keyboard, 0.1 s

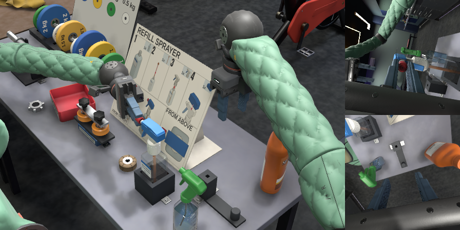R 147 698 861, 0 100 0, 82 0 58, 50. L -83 805 958, 39 0 -92, 0 100 0, 17. Camera 1028, 1 64 77, 100 -1 0

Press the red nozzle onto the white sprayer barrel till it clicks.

L> d1 r1 s1 x17
